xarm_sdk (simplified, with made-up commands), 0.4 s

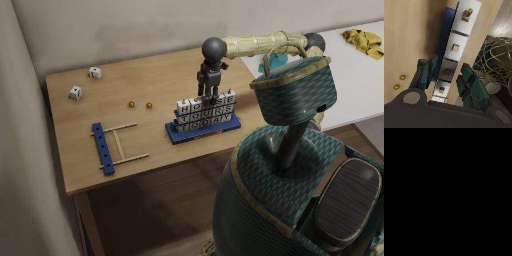R 477 -296 189, 0 0 -100, -85 53 0, 54. Base. Camera -58 623 1178, 36 -56 -75, -80 -60 6
arm.set_servo_cartesian([476.9, -295.7, 189.0, -179.9, 0.3, -122.1])
arm.set_gripper_position(408)
base.move(0.0, 0.0, 0.0)

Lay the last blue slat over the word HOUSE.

arm.set_servo_cartesian([477.5, -295.1, 196.9, -179.8, 0.4, -122.2])
arm.set_gripper_position(422)
